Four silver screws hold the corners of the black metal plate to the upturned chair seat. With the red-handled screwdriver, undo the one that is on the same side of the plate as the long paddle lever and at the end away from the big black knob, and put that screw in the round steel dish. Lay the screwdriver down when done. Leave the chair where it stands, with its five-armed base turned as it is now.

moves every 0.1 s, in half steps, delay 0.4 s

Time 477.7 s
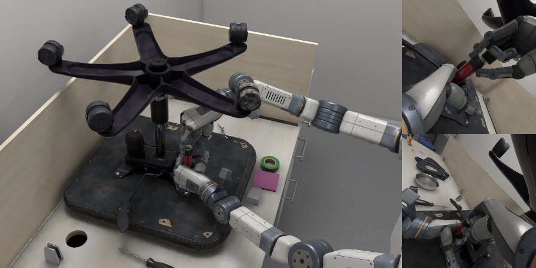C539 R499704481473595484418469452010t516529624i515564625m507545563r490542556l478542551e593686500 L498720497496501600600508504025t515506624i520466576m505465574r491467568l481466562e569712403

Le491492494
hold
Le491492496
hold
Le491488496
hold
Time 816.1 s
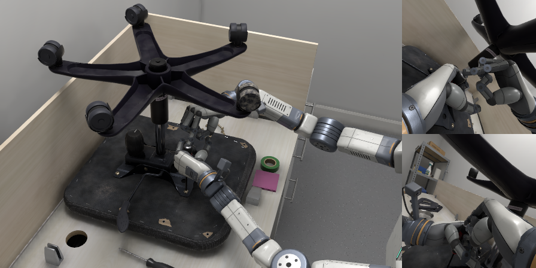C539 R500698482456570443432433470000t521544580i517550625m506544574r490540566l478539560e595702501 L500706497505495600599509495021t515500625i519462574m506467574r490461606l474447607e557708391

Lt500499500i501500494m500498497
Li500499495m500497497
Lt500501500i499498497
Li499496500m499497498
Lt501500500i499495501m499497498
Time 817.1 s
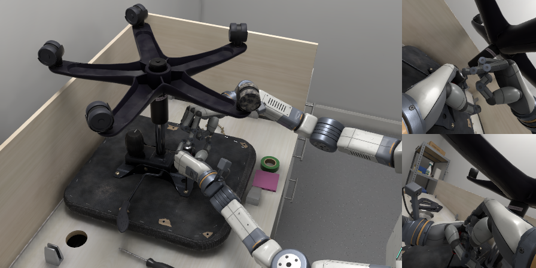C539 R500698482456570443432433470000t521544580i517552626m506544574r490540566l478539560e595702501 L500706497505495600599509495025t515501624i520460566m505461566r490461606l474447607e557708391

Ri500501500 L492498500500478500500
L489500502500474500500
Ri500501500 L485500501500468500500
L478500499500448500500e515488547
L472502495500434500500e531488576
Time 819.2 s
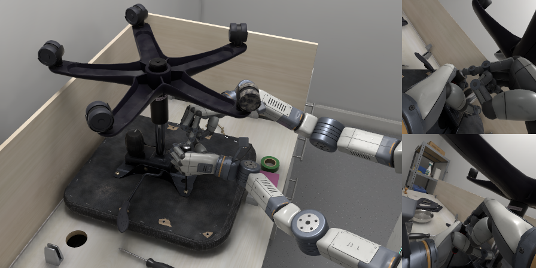C539 R500698482456570443432433470000t521544580i517550625m506544574r490540566l478539560e595702501 L489706494439495579578509562027t514504624i521461571m505461574r490461606l474449607e570704416

Ri499503500 Lt500499500i499503501
Ri499502500 Li499503501
Li498503501
L500500500500502500500t500502500i499502500
L505500503500516500500t500502500i500500499
Ri499504501 L511498507500532500500t500499500i501498498
L517498506500548500500t500498500i502497499
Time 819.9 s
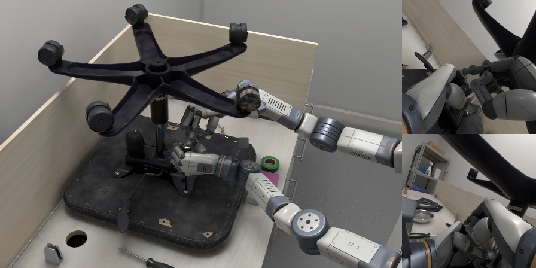C539 R500698482456570443432433470000t521544580i517550625m506544574r490540566l478539560e595702501 L489706494439495579578509561020t515501625i520466574m505465573r490461606l474448607e570704416

L525498508500566502500i502497500
L526498504500564502500i502497500
L520500501500546500500t500501500
L514500501500532500500i499500500
L512502501500526500500t500500499i497503501e496500485
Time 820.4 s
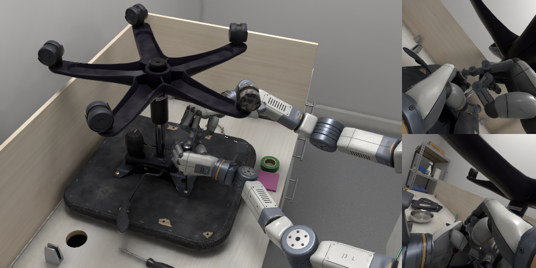C539 R500698482456570443432433470000t521544580i517550625m506544574r490540566l478539560e595702501 L492706496457495590590509543020t515500625i520466573m505465573r490461606l474448607e562707404

L510502500500524500500t500499500i497504499e496498491
L506502501498516500500i497505498
Lt500501500i498504497
R498502500 L500500500500502500500i500503499
Lt500500499i502499500
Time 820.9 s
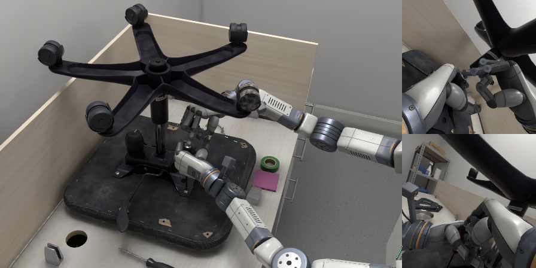C539 R500698482456570443432433470000t521544580i517550625m506544574r490540566l478539560e596702501 L499706497500494600600510501020t515500624i520465575m505465573r490461606l474448607e557708392

Lt500499500i503495502
Li503495502
L500500500500500500500i502495501m500499494
Ri499503500 Li500497498
Li498499496
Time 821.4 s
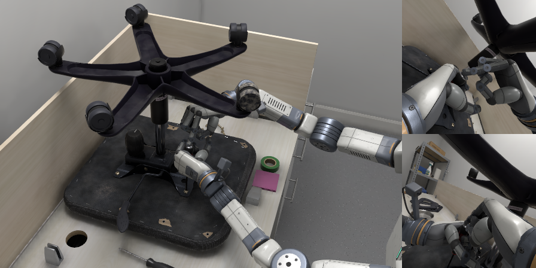C539 R500698482456570443432433470000t521544580i517550625m506544574r490540566l478539560e595702501 L500706497506495600599509495018t515500624i518469573m505465573r490461606l474448607e556708391

Li498501493m500499495
Li497500493m501499495
Ri499502500 Li498500493m501499494
Li499500494
Lt500501500i501499495m501498497
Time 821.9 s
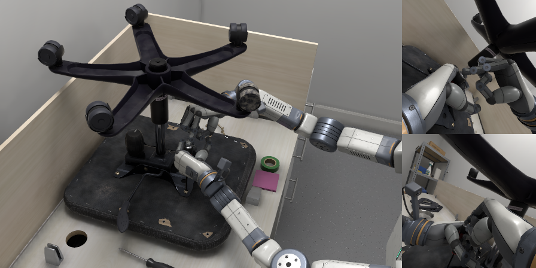C539 R500698482456570443432433470000t521544580i517550625m506544574r490540566l478539560e595702501 L500706497506495600599509494021t515499624i521462572m505464569r490461606l474448607e556708391

Li502499497m500497499
Li503497499m500496500
hold
hold
hold
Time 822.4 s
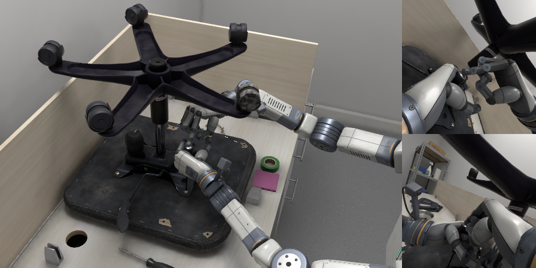C539 R500698482456570443432433470000t521544580i517550625m506544574r490540566l478539560e595702501 L500706497506495600599509495020t515499624i519464566m506465566r490461606l474448607e556708391

L496498501502490500500
L490498500502478500500
L487500501500474500500
L487502501498472500500
L482502500500454500500
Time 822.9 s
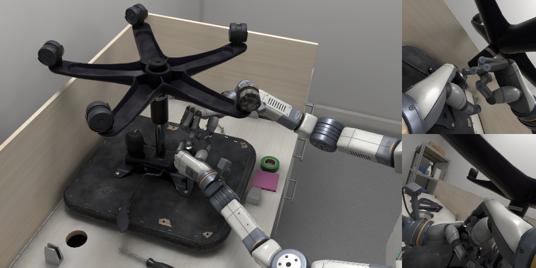C539 R500698482456570443432433470000t521544580i517550625m506544574r490540566l478539560e595702501 L500706497505495600599509495023t515500624i521462568m506462567r490461606l474448607e557709392

L472502497500434500500e530490571
L474504496499436498500e539486584
R500504500 L481504493500448498500t500499500i499498498m499498497
Ri499503500 L485502492500458500500i498497498m499498496
R500502500 L493502496500476500500m498499495
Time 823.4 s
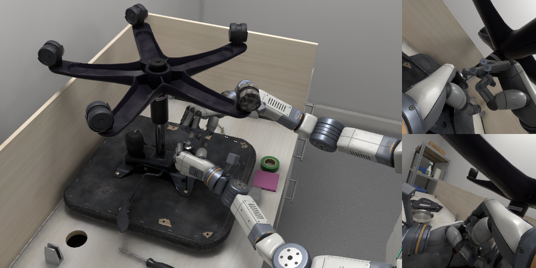C539 R500698482456570443432433470000t521544580i517550625m506544574r490540566l478539560e595702501 L496706497479494597597510522023t515500624i521462567m506462567r490461606l474448607e558708396

Lt500502500i498498497m499499495
Ri499504500 Lt500502500i499498496m499499494
R498504500 L498504500t499500500i500499496m500499495
hold
R498502500i499504501
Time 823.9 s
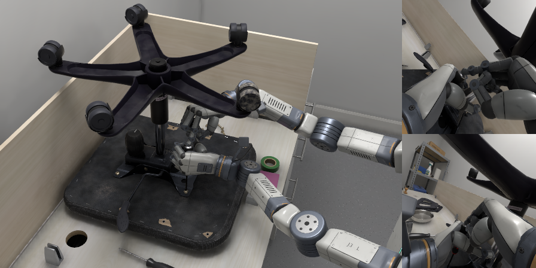C539 R500698482456570443432433470000t521544580i517549625m506544574r490540566l478539560e595702501 L490706494439495579579509561022t515499624i519461567m505462566r490461606l474448607e570704415

Lt500502500i500502503m500501505
Ri499504501 Lm500500507
R498504500i499505501 Lt501500500i500501504m500499508
Li499501504m500500506
R499502498 Lm500503502
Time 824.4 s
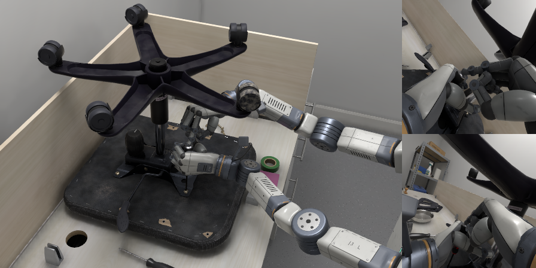C539 R500698482456570443432433470000t521544580i517550625m506544574r490540566l478539560e595702501 L489706494439495579578509562022t514500624i519461566m505463566r490461606l474448607e570704416

Lt500502500i500502503
Lt499502500i501502502m500501499
Lt500499500
Lm501499500
Ri499504500
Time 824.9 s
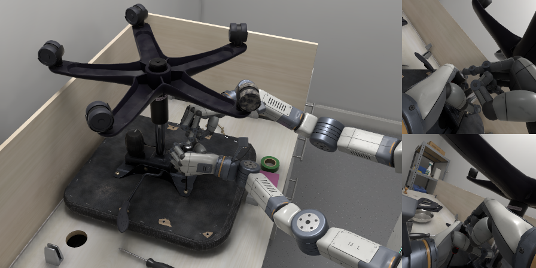C539 R500698482456570443432433470000t521544580i517551625m506544574r490540566l478539560e595702501 L489706494439495579579509561021t515500625i518464572m505464575r490461606l474448607e570704415

Lt500502500
Lt500501500
Lt499500500
L501500502500502500500t500499500
L507498504500516500500
L511498507500532500500
L517498506502550500500t500501500
Ri499503500 L527498509501566502500
L526500504500564502500t500499500
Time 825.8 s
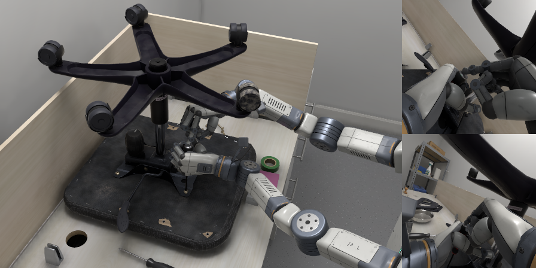C539 R500698482456570443432433470000t521544580i517550625m506544574r490540566l478539560e595702501 L490706495441495581580509559020t515500625i519466574m506465574r490461606l474448607e567705412

L518502500498546500500
Ri500502500 L513500499500530500500
R500502500i500501500 L511500498500526500500t500501500e494502484
L509502498500524500500e495500488
L506500499500516500500t500500499
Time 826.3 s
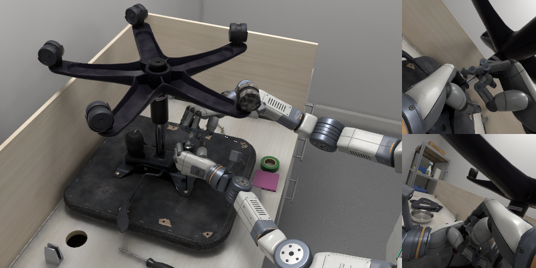C539 R500698482456570443432433470000t521544580i517551625m506544574r490540566l478539560e595702501 L496706497482494598598510519020t515501625i519466574m506465574r490461606l474448607e558707396

Lt500499500
Ri499503500
Lt500501500
Li500499496m500499495
Lt500500499m500500494
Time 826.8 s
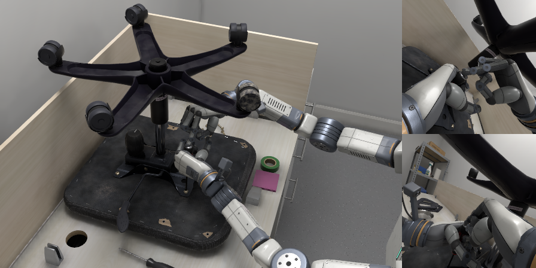C539 R500698482456570443432433470000t521544580i517549625m506544574r490540566l478539560e595702501 L500706497505495600599509495019t515500624i519466574m506465574r490461606l474448607e556708391

Ri499504500 Lt500499500m500499495
Li500498497m500498496
Lm499498497
Lt500501500i501498498m499498497
Lt500501500i501498498m499498497
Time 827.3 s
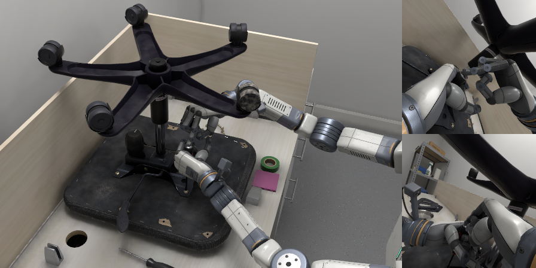C539 R500698482456570443432433470000t521544580i517550625m506544574r490540566l478539560e595702501 L500706497505495600599509495020t515500624i519465571m506464569r490461606l474448607e556708391

Li501498498m499498497
Li501498497m500498497
Lt500499500i500498497m501497497
Lt500501500i500498497
Li499498497m501497498
Lt499500500m501497499
L500500500500500500500t500499500i499498497m500496499
Ri500501500 L496500499500492500500
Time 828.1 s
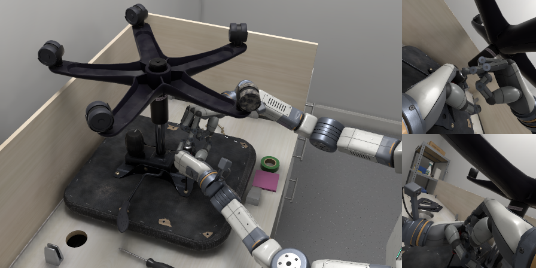C539 R500698482456570443432433470000t521544580i517551625m506544574r490540566l478539560e595702501 L500706497505495600599509496024t515500624i521461566m505462565r490461606l474448607e556708391

L492500500500480500500
L490500500500474500500
L485500501500468500500i502498498m499499498
L478500499500450500500
Ri499501500 L472502495500434500500t499503500m499498497
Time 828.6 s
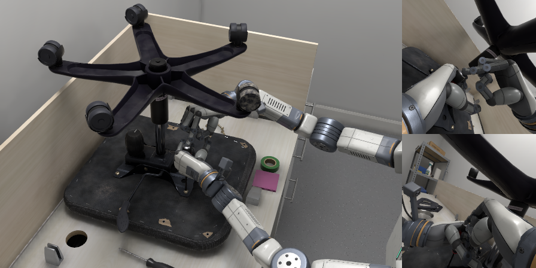C539 R500698482456570443432433470000t521544580i517551625m506544574r490540566l478539560e595702501 L499706497500495600600509500025t515500625i520460565m506460565r490461606l474448607e557708392

L477502494500438500500
L481504493500450500500t500500499i500497498m500497498l500500499
L485504492500462500500t501498500m500497499
L493502496500480500500
hold
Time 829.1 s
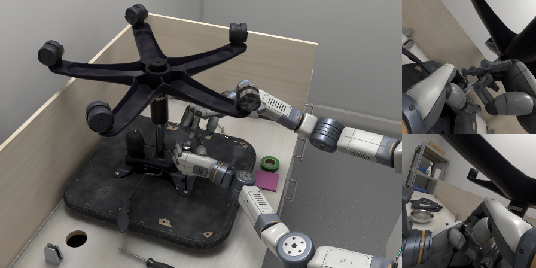C539 R500698482456570443432433470000t521544580i517550625m506544574r490540566l478539560e595702501 L492706496453495588588509547027t514502625i521460564m505461564r490461606l474448607e563707406

hold
hold
Li500502503m500501505l501500501
Lt499504499m500500507l502502501
Ri499503500 Lt499503499i500501503m500499507l503503500
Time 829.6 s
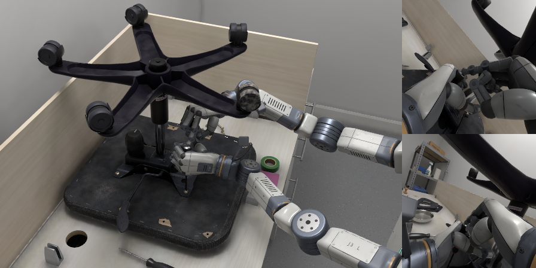C539 R500698482456570443432433470000t521544580i517550625m506544574r490540566l478539560e595702501 L489706494438495579578509562025t515500625i521459565m505460564r490461606l474448606e570704416

Lt499500500i500501504m500499507l502501500
Lt500498500m500502503l500499500
Lt500501500i500502503m500504501
Ri499503500 Lt500501500i500503502m500504499
Ri499504500 Lt500499500l500499500
Li499502502
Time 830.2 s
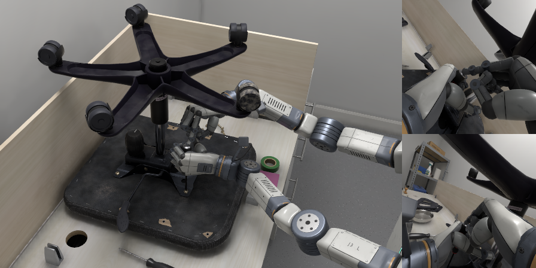C539 R500698482456570443432433470000t521544580i517550625m506544574r490540566l478539560e595702501 L489706494439495579578509562026t514502624i521461570m505461574r490461606l475449607e570704416

Li499502502
Lt500502500i499502502
Lt500501500i499502502
L500502500500502500500t500499500
L505500503500516500500i500500499
L511498507500534500500i501499497
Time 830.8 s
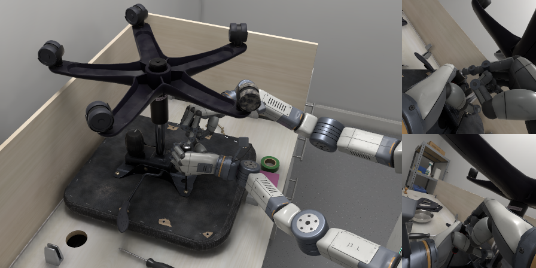C539 R500698482456570443432433470000t521544580i517550625m506544574r490540566l478539560e595702501 L489706494439495579578509561020t515500624i520465574m505465573r490461606l474448607e570704416

Ri499504501 L519498507502552500500i502498497
L527498509502568500500t500501500i502498498
L525500506500562500500t500501500i502498499
Ri499504501 L520500503500544500500t501500500i501499500e481494458
Ri499504500 L516500502500530500500t500499500i499500501
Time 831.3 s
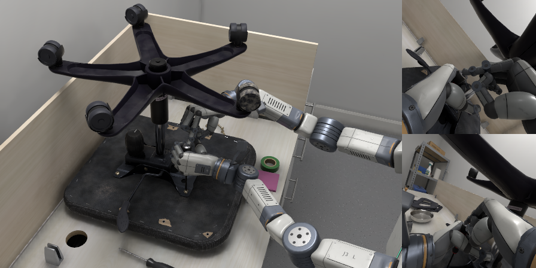C539 R500698482456570443432433470000t521544580i517550625m506544574r490540566l478539560e595702501 L492706496453495588588509547019t515500624i520466574m505465573r490461606l474448607e565707408

Ri499503500 L512500501500526502500i497502502
L508500500500524500500e498502491
L504502499498516500500t500501500i497503501
L502502499
L500502500t501500500i500502499
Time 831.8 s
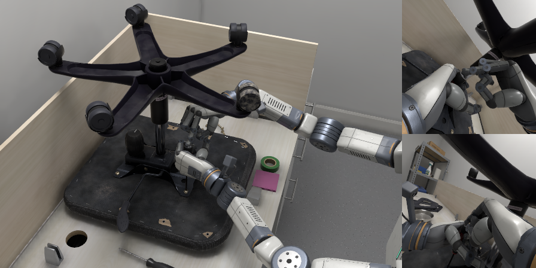C539 R500698482456570443432433470000t521544580i517551625m506544574r490540566l478539560e595702501 L499706497498494600600510502020t515500624i521464574m505465573r490461606l474448607e557709392

Lt500499500i502500498
Li503499497
Ri499505501 Li502498497m500499495
hold
Li500499499m500499495
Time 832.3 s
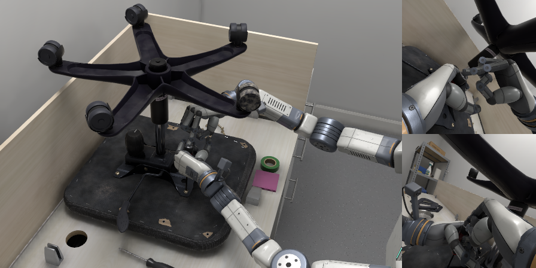C539 R500698482456570443432433470000t521544580i517550625m506544574r490540566l478539560e595702501 L500706497506495600599509495019t515500624i520467574m505465573r490461606l474448607e556708391

Lm500499495
Lm501499494
Lm501499494
hold
Li500499499m500498496
Lm500497498
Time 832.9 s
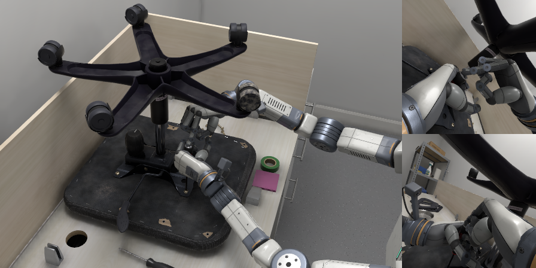C539 R500698482456570443432433470000t521544580i517550625m506544574r490540566l478539560e595702501 L500706497505495600599509495019t515499624i521465571m505464569r490461606l474448607e556708391

Li500499499m499496499
hold
hold
Ri499503500
hold
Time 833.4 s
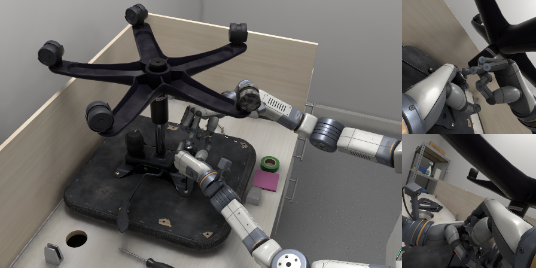C539 R500698482456570443432433470000t521544580i517551625m506544574r490540566l478539560e595702501 L500706497505495600599509495020t515499624i521464570m506464567r490461606l474448607e556708391

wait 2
L494500499500490500500
L490500500502478500500
L487502501500472500500
L485502501500468500500
Ri499502500 L478502499500450500500
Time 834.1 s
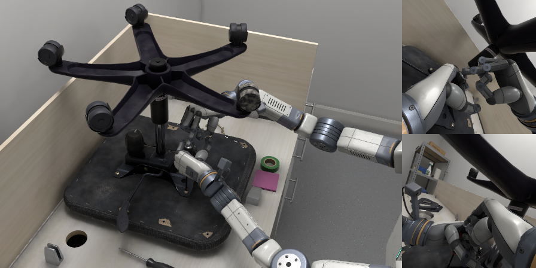C539 R500698482456570443432433470000t521544580i517551625m506544574r490540566l478539560e595702501 L500706497505495600599509496020t515499624i521464570m505463568r490461606l474448607e557708391

L470502495500434500500
Ri500501500 L475504494498438500500
L481504493500450500500
L487504493500462500500m500498497
L493502496500478500500t500501500m501498496
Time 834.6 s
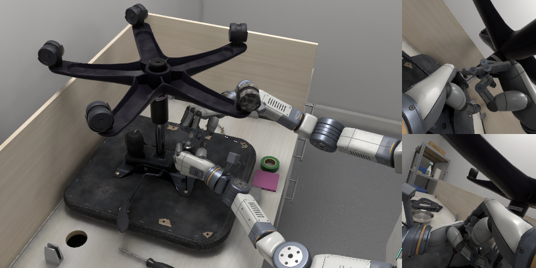C539 R500698482456570443432433470000t521544580i517551625m506544574r490540566l478539560e595702501 L495706497476494597597509525020t515499624i521464570m505463568r490461606l474448607e558707397

hold
Lm501498496
hold
Ri499504501 Lt500499500i499502503m500502504
Lm500501506
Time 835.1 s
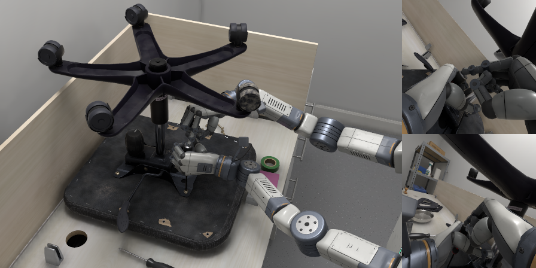C539 R500698482456570443432433470000t521544580i517549625m506544574r490540566l478539560e595702501 L489706494438496578578509562021t515500624i521464570m506463567r490461606l474448607e571704416

Lt500501500i499502503m500499507
Ri499502500 Lt500501500m500499507
Lt501500500m500501504
Lt500499500m500502500
hold
Ri499503500
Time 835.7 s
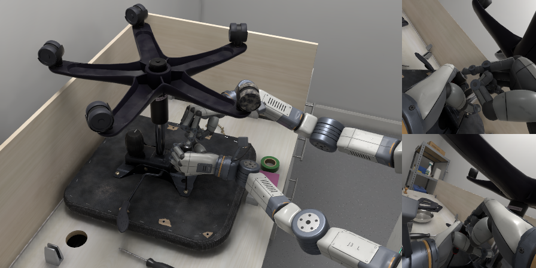C539 R500698482456570443432433470000t521544580i517551625m506544574r490540566l478539560e595702501 L489706494438495579578509562019t515500624i520466573m506464572r490461606l474448607e571704416

Lt500501500
Lt500501500
Ri499504501 Lt501500500
Lt500499500
hold
Ri499502500 L501500502500504500500
L507500504500518500500t500501500
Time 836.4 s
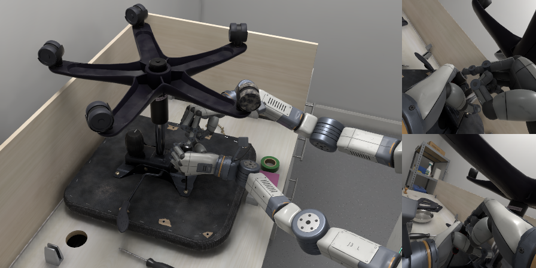C539 R500698482456570443432433470000t521544580i517551625m506544574r490540566l478539560e595702501 L489706494439495579578509562019t515500625i520466574m506465574r490461606l474448607e571704416

L511500505500532500500t500501500
L517498506502550500500
L525498508502566500500e452506410
Ri499503500 L526500504500562502500t500499500e464498427
L518500500498544500500t500499500
Ri499504501 L513500499500530500500t500501500
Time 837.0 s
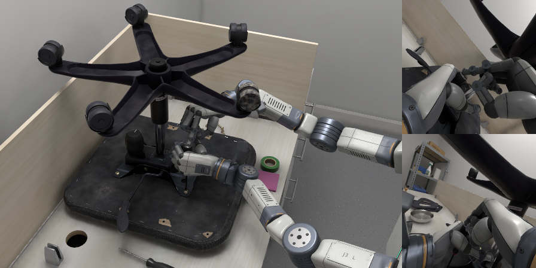C539 R500698482456570443432433470000t521544580i517550625m506544574r490540566l478539560e595702501 L492706496458495591590509542019t515500625i520466574m506466574r490461606l474448607e562708404

L509500498500526500500t500501500i500500501
L509502498500524500500t501500500e496502491
Ri499503500 L506502499500518500500t500499500i499499501
hold
Ri499502500
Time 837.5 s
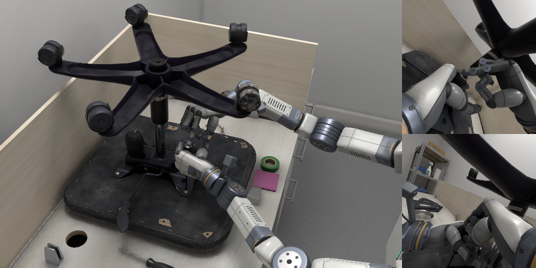C539 R500698482456570443432433470000t521544580i517550625m506544574r490540566l478539560e595702501 L499706497498494600600509503020t515501625i520466574m506466574r490461606l474448607e557709392

Lt500501500i500500499
Ri500501500 Lt500501500
Lt500500499
Lt500499500i501499496m499499495
hold
Ri499503500 Lt500501500i500499496m500499495
Li500498497m500498496
Ri499503500 Lt501500500i500498497m500498496
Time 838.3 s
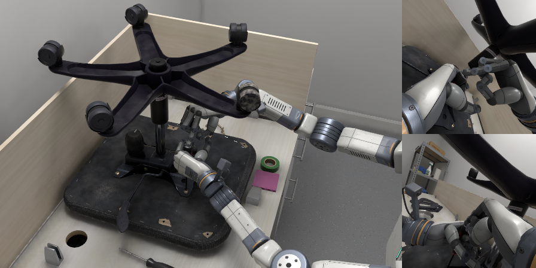C539 R500698482456570443432433470000t521544580i517549625m506544574r490540566l478539560e595702501 L500706497506494600599509495020t515500625i519465574m506466574r490461606l474448607e557709391

Ri499503500 Lt500499500i500498498m500498496
Ri499503500 Li500498498m500498496
Li501498498
Lt500501500i501498498m500498497
Li501498498m500497498
Lt500501500i500497498m500497499
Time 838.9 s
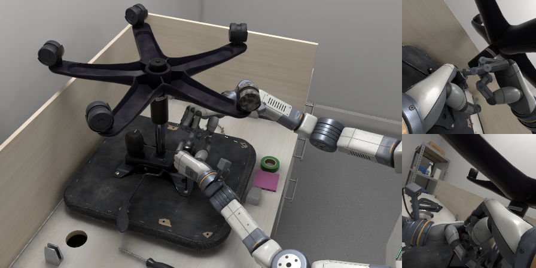C539 R500698482456570443432433470000t521544580i517550625m506544574r490540566l478539560e595702501 L500706497505494600599509495022t515500624i520462568m505463566r490461606l474448607e557709392

Lm500496500
Lt500499500
Lt500502500i500498498m499496500l501500499
Lt500501500i499498497
Ri500501500 L500500500500498500500t500499500i499498496m499497498
L496500499500488500500
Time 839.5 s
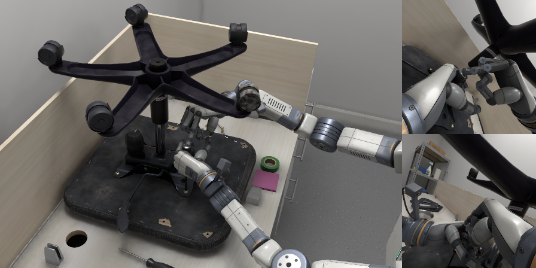C539 R500698482456570443432433470000t521544580i517551625m506544574r490540566l478539560e595702501 L500706497505494600599509495025t515501624i520460566m506461565r490461606l474448607e557709392

L492500500500480502500
L489502502500476502500t500503500i502498498m501499498l500500501
L487502501500470500500t500501500m502498497l500501501
L478502497500450500500i503498498m502498496l501502501e512488542
Ri499501500 L472502495500434500500t500498500
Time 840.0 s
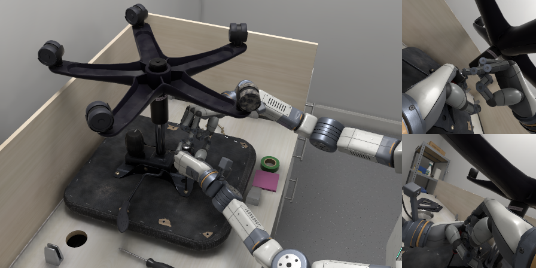C539 R500698482456570443432433470000t521544580i517551625m506544574r490540566l478539560e595702501 L499706497499494600600509501024t515500625i519459565m505460565r490461606l474448606e557709392

L477502494500440500500t500503500i500498498m500497498l501501500
L483502494500452500500t500502500i498497498m499497499l501499499
L487502493500462500500
L493502496500478500500
hold
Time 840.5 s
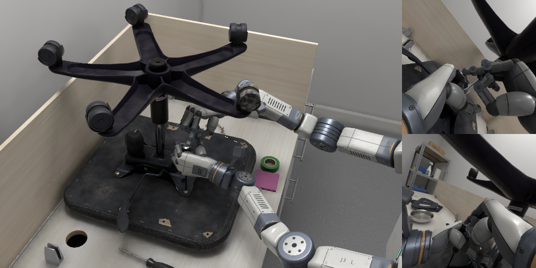C539 R500698482456570443432433470000t521544580i517550625m506544574r490540566l478539560e595702501 L492706496458495590590509543024t515500625i522460564m507461563r490461606l474449608e561707402

L498502500502498500500
hold
hold
Ri499503500 Lt500499500i500502503m500501505l500500501
Lt499503499m500500506l499499501
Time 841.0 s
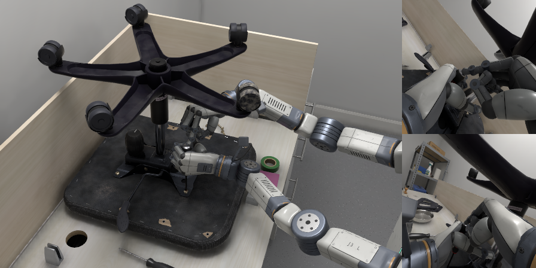C539 R500698482456570443432433470000t521544580i517549625m506544574r490540566l478539560e595702501 L489706494438495578578509562027t515502625i520459565m506461564r490461606l475448607e571704416

Ri499503500 Lt499502499i500501503m500499507
Ri499504500 Lt500499500i500501504m500499508
Li500502503m501500505
Lt500501500m501503502l501500499
Lt500502499i500503501m500504499
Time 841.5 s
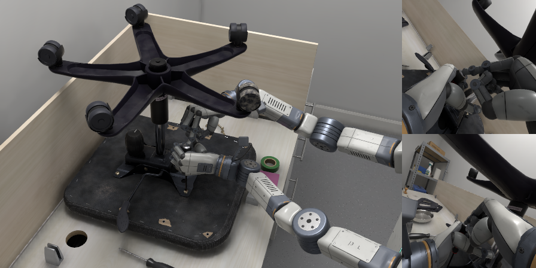C539 R500698482456570443432433470000t521544580i517549625m506544574r490540566l478539560e595702501 L489706494438495578578509562027t515503624i520461568m506461569r490461606l474447608e571704416

Ri499504501 Lt500499500i499503501
Lt500498500i499503500m499502498
Ri499505501 Lt500501500i498503501
L500500500500500500500t500502500i499502502
Lt500499500i499501504
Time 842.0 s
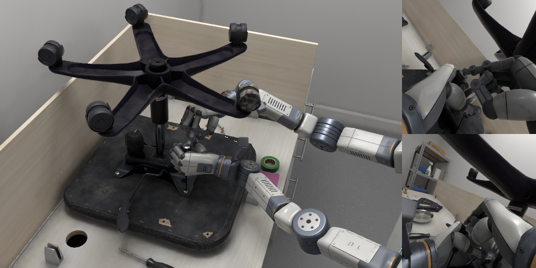C539 R500698482456570443432433470000t521544580i517549625m506544574r490540566l478539560e595702501 L489706494438495579578509562025t515504624i520464571m507464574r490461606l474447607e571704416

Ri499505501 Lt500496500i500499504
Li501497503
Lt500501500i502496501
Lt500501500i502497499
L501500502t501500500i502499497
Lt500498500i501501495
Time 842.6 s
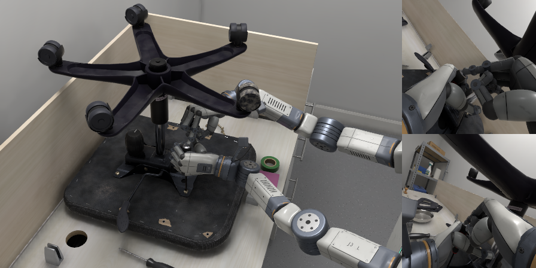C539 R500698482456570443432433470000t521544580i517550625m506544574r490540566l478539560e595702501 L489706494439495579578509562020t515502624i518467575m506465573r490461606l474447607e570704416

Ri499504500 Li500503494
Lt500501500i498503496
Lt500501500i497504498
Ri499504500 L503500503500508500500t500500501i497503501
L509498504500524500500t500499500i497501504
